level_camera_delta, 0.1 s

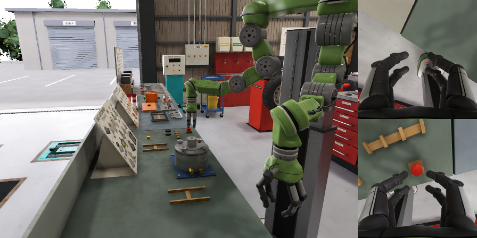R 77 464 1481, 0 100 0, 12 0 99, 37, tips 19 -26 147, 18 27 147, -18 26 147, -18 -26 147. L 273 419 579, 0 100 0, -65 0 76, 37, tips 19 27 146, 18 -26 147, -18 -26 147, -18 27 146. Base. Camera 519, 0 28 96, 100 1 0

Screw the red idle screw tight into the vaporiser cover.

R500504500500500500501t500500500i500500500m500499500r500500500 L500500500500500500501t500500500i500499500m500500500r500500500 B500500500
